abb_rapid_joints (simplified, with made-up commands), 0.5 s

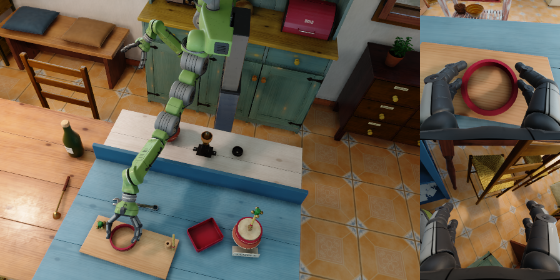R joints 6 -26 50 106 64 -116 64, 504 -133 76, 55 37 -74, 81 -45 38, 126, tips 18 -74 147, 18 74 147, -18 74 147, -18 -74 147. L joints 73 51 7 34 149 47 -79, 260 975 48, 2 81 -59, 100 -3 0, 85, tips 18 52 147, 18 -49 147, -18 -61 145, -18 61 145. Torso joints 641. Base. Camera -33 1457 1363, -1 -63 -78, -99 -11 9
T_ROB_R: MoveAbsJ [6.3,-26.4,50.1,105.6,64.2,-115.8,64.3], v10, fine, tool0;
T_ROB_R: g_MoveTo 126.1;
T_ROB_R: Set_thumb [18.4,-73.8,146.7];
T_ROB_R: Set_index [18.4,73.7,146.7];
T_ROB_R: Set_middle [-18.4,73.7,146.7];
T_ROB_R: Set_ring [-18.4,-73.7,146.7];
T_ROB_L: MoveAbsJ [73.2,51.1,7.0,34.0,148.8,47.2,-79.0], v10, fine, tool0;
T_ROB_L: g_MoveTo 85.3;
T_ROB_L: Set_thumb [18.4,52.1,146.5];
T_ROB_L: Set_index [18.4,-49.2,147.2];
T_ROB_L: Set_middle [-18.4,-61.2,145.4];
T_ROB_L: Set_ring [-18.4,61.1,145.4];
Set_torso [641.3];
Set_base [0.0,0.0,0.0];

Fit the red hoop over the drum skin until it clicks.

T_ROB_R: MoveAbsJ [6.4,-26.3,50.0,105.5,64.3,-115.8,64.2], v10, fine, tool0;
T_ROB_L: MoveAbsJ [71.2,45.9,14.2,40.0,146.4,57.0,-82.8], v100, fine, tool0;
T_ROB_L: g_MoveTo 89.9;
T_ROB_L: Set_thumb [18.4,53.1,146.4];
T_ROB_L: Set_index [18.4,-52.9,146.4];
T_ROB_L: Set_middle [-18.4,-41.5,146.3];
T_ROB_L: Set_ring [-18.4,41.8,146.3];
Set_base [-0.1,0.0,0.0];
